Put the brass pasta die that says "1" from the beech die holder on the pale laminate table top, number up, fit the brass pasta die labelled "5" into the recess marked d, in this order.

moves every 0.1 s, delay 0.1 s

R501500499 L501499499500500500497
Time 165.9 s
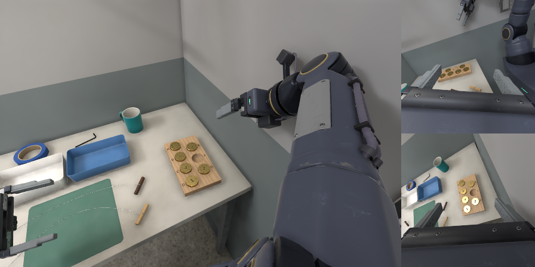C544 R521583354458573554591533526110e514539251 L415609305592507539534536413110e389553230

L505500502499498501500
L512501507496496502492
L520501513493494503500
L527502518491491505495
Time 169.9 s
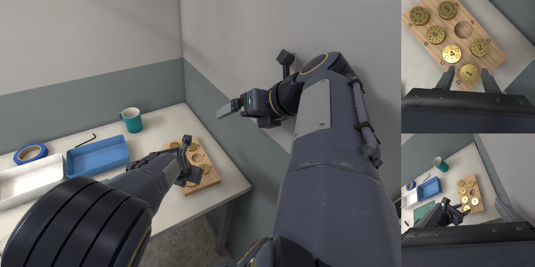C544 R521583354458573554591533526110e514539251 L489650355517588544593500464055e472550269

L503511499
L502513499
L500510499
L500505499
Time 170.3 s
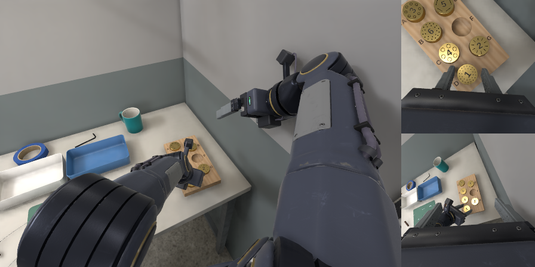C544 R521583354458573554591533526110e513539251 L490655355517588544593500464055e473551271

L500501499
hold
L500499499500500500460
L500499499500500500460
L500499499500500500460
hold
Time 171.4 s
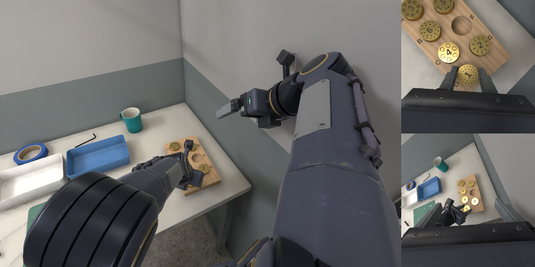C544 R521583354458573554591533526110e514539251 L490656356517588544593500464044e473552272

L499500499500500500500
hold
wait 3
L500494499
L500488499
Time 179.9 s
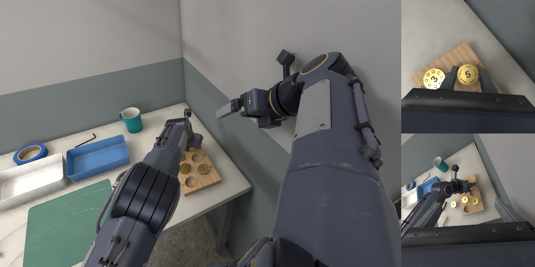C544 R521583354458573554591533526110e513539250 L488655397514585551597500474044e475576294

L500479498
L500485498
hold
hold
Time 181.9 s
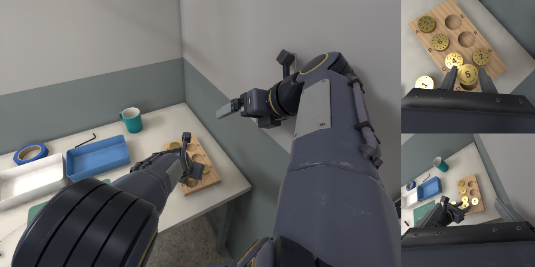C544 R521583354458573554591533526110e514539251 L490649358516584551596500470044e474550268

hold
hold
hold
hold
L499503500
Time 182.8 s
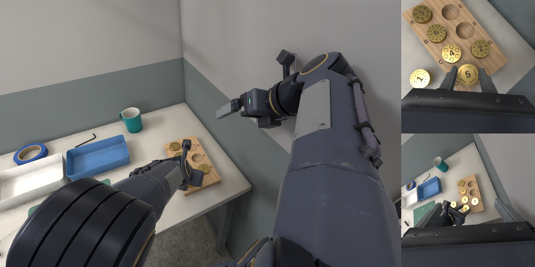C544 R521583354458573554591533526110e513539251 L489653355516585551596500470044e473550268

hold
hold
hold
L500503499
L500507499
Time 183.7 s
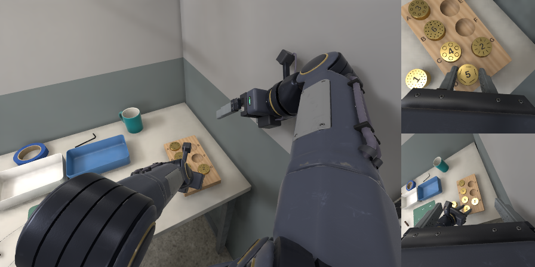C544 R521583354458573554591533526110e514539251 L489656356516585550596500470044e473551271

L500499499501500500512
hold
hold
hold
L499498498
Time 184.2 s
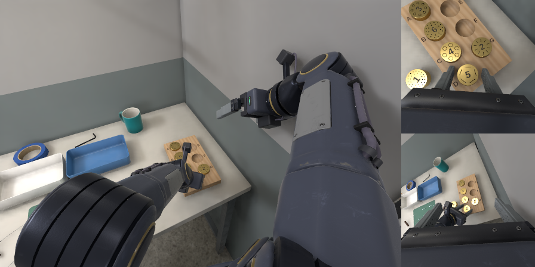C544 R521583354458573554591533526110e514539251 L489656356516584551596500470056e473551271

L499494498
L500488499
L500481499
L498478496
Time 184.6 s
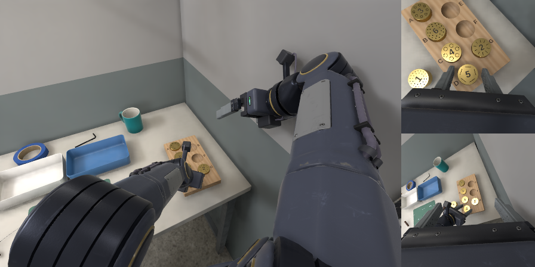C544 R521583354458573554591533526110e514539251 L489653356516585551596500470056e473550269

L493478490
L488477484
L485473480
L485471479
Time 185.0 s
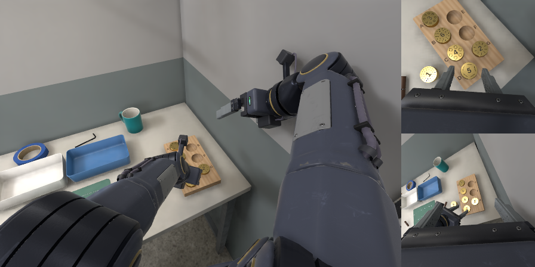C544 R521583354458573554591533526110e513539251 L487644352516584551596500470056e471545261

L486474480e485486474
L488479484
L491485488
L495491493
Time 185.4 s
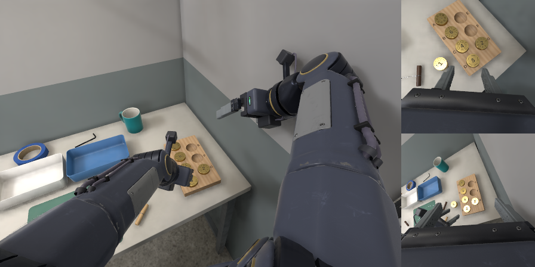C544 R521583354458573554591533526110e514539251 L481633344516584551596500470056e465539250

L498496497
hold
hold
hold
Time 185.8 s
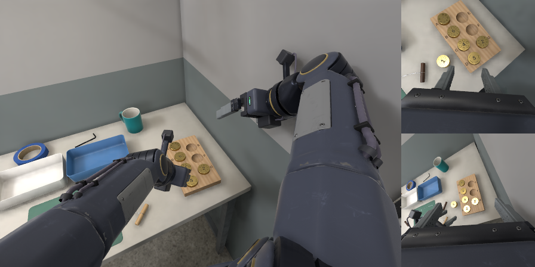C544 R521583354458573554591533526110e514539251 L480631343516584551596500470056e464538247

hold
hold
hold
hold
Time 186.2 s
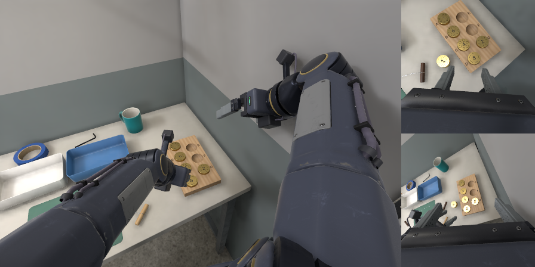C544 R521583354458573554591533526110e514539251 L480631343516584551596500470056e464538247

hold
hold
hold
hold
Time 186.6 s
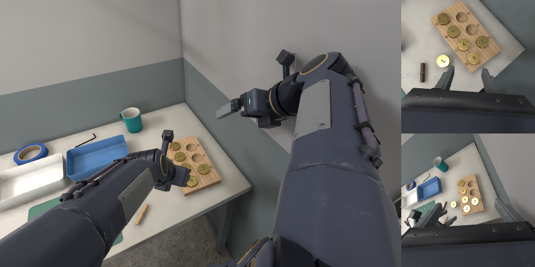C544 R521583354458573554591533526110e514539251 L480631343516584551596500470056e464538247

done
